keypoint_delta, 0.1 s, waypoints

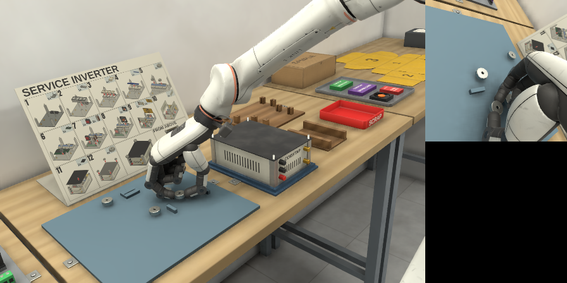R -114 510 803, 0 100 0, -100 0 1, 7, tips 24 45 154, 26 85 156, 9 61 100, -14 57 90, -30 56 81. Base. Camera 512, -3 42 91, 100 7 0

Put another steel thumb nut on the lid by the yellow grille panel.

R512469519493499500506499500t501507498i501493498m500500495r500500496l501501497 B500500500
